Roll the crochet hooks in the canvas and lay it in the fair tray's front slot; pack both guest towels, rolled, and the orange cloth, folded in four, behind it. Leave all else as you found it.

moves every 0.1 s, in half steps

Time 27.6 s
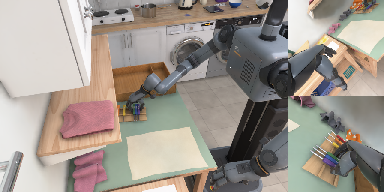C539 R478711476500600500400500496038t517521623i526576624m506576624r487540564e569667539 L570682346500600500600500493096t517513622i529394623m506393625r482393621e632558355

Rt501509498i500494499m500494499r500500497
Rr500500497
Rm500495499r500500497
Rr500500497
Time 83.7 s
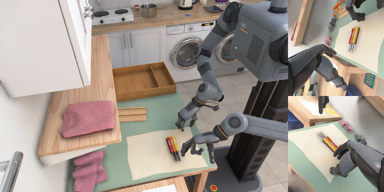C539 R546702431500600499408500461038t517519623i526574624m506574624r487540567e581649531 L549689378485593465595504469096t517513622i529394623m506393625r487460567e659630350

L521532550555460486500e514530537
L516522541541468488500e509522529
L511514531529476491500
L506508517517486494500
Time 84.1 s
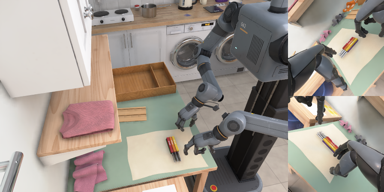C539 R546702431500600499408500461038t517519623i526574624m506574624r487540567e581649531 L553694388499600496600501496096t517513622i529394623m506393625r487460567e661635357

L503502508508494497500
hold
hold
R500502500 L500502500t500499500i500501500m500501500
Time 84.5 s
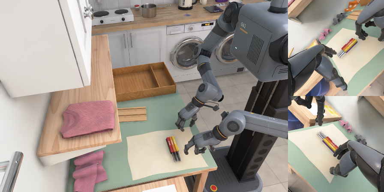C539 R546702431500600499408500461038t517519623i526574624m506574624r487540567e581649531 L553695390500600500600500498096t517513622i529394624m506393625r487460567e662636358

L500504500t500495502i500502501m500503501r500500499
R500504500 L500506500t500479505i499510503m500512501r500500497
R500504500 L500508500t500494502i499505501m500504500r500500499
R500506500 L498510502t500499500i500505500m500503499r500500501
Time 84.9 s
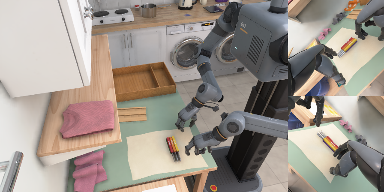C539 R546703431500600499408500461038t517519623i526574624m506574624r487540567e581649531 L553696390500600500600500498084t517501625i528402626m506400625r487460565e662636359

R500506500 L498512502t500502498i500504499m500503499
R500508500 L500514502500502500500
R498510500 L500516502t500496499i500505500m500507500
R498510500 L500518502t500492500i499509500m500510500
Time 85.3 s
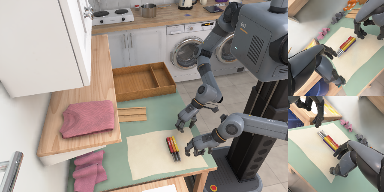C539 R546705431500600499408500461038t517519623i526574624m506574624r487540567e581650531 L553700390500600500600500497077t517500624i528407625m506407624r487460567e661637359

R500510500500502500500 L500518502t500488500i499506500m500512500
R500510500 L500516502t500488500i499509500m500512500
R500510500 L500516502500500502500t500489500i499511500m500511500
R500510500 L500518500t500490500i499511500m500505500
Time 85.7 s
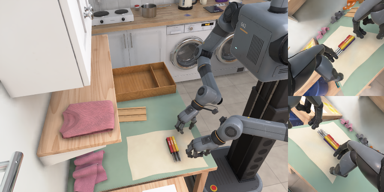C539 R546707431500600499408500461038t517519623i526574624m506574624r487540567e582650530 L553704391499600500600501497049t517486624i527420625m506421625r487460567e661639361

R500510500 L500518500t500497500i500505500m500505500
R500510500 L500516502t500498500i500504500m500504500
R500510500 L498516502t500501500i500502500m500501500
R498510500502500500500 L500516500t500491499i500506499m500504499r500500498
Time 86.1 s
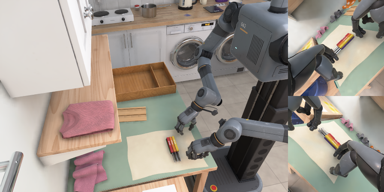C539 R546709431500600500408500461038t517519623i526574624m506574624r487540567e582650530 L553707391499600500600501497041t517483624i526425625m506425625r487460567e661640362

R498510500 L500516500t500499500i500501500m500501500r500500499
R500508500 L500516500t500495499i500503499m500503499
R502506500e494498501 L500514500t500502500i500498500m500499500r500500501
R500506500 L500510500t500501500
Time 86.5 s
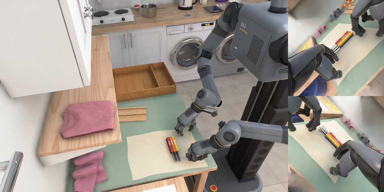C539 R546711431500600500408500461038t517519623i526574624m506574624r487540567e582650529 L553711391499600500600501497036t517479623i526427624m506427624r487460566e661641364

R498506500 L500508500m500499501
L500506500
R500502500 L500504500
hold
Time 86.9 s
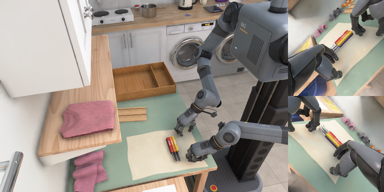C539 R545712431500600500408500461038t517519623i526574624m506574624r487540567e581650529 L553712391499600500600501497038t517480623i526426624m506426625r487460566e661641364

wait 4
L500502500
R500504500 L500504500
R500506500 L500506502
R502506500 L500506502
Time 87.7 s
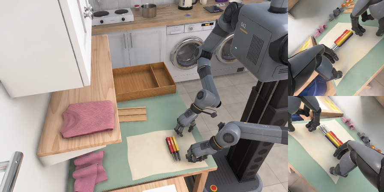C539 R545713431500600500408500461038t517519623i526574624m506574624r487540567e582650529 L553713391499600500600501497038t517480623i526426624m506426625r487460566e660641364

R500506500 L500504500
R500506500 L500504498
R500506500 L500506500
R500506500 L500506500
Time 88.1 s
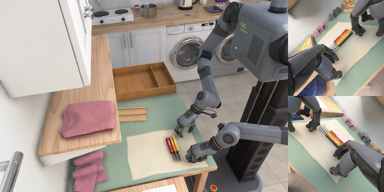C539 R546714431500600500408500461038t516519623i526574624m506574624r487540567e582651529 L553714391499600500600501497038t517480623i526426624m506426625r487460566e660642365

L500506500
L500506500
R500506500
hold
Rt501500501i500500501
hold
Rt502500500 Lt500500501
Rt502500500i500501500 Lm500499500
hold
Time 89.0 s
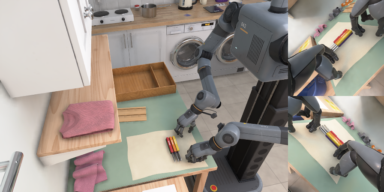C539 R546714431500600500408500461037t517519624i526573625m506574624r487540567e582651529 L553714391499600500600501497038t516480624i526426624m506426625r487460567e660642365

hold
R500508502500500502500 L502508498500500502500
R500506502498500504500i500501500 L504506498501500506500
R500506502498500504500t500503500i500498500 L502506498501500506500t500497499m500501500
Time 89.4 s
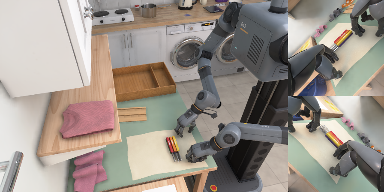C539 R546714431498600499408498461038t517519624i526574625m506574624r487540567e582651529 L553714391497600500600503497038t517480624i526426624m506425625r487460567e661642365

R498506500498500504500t500510498i500494499m500496499r500500498 Lt500492499i500503500m500503500r500500499
R496508498t501516496i499491498m500493498r500500497 L496506498t500496500i500504500m500505500r500500501
R494506499t502524494i499488497m500489497r500500497 L494506499t501493499i500503500m500503499r500500499
R494504499t502516496i499492498m500493498r500500497 L494506501t500499500m500502500r500500501
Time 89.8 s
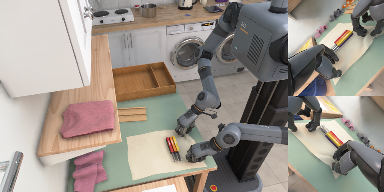C539 R545714431497600499408497461008t518539619i525563622m506565622r487540564e582651529 L552714391497600500600503497029t517475623i526429624m506430624r487460566e661642366

R494502499t501514496i499492498m500492498r500500497 L496506500t500497500i500501500m500501500
R496502498t501509497i499494499m500493499r500500497 L496504500t501492498i500504499m500504499r500500498
R496504498t500506498i500495499r500500497 Lt500497500i500504500m500504500r500500499
R496506498t501507498i499493499m500495499r500500497 L496504500t500497500m500504500r500500501
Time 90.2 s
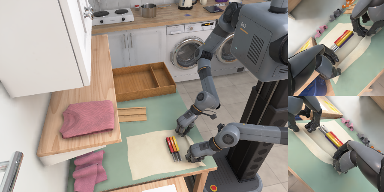C539 R544714430496600499408496461000t518545618i525559622m506559621r487540560e582651529 L551714391496600500600504497021t517471623i525433624m506433624r487460566e660642366

R496508498t500506498m500496499 L494502499t500500501i500503501m500503501r500500501
R494508499t501509497i499492498m500494499r500501498 L494504499t500498500i500504500m500504500r500500501
R494508499t501509497m500495499 L494504499t500497500i500505500m500504500
R494506501t501511496i499491498m500494498r500501499 Lt500497500i500505500m500505500
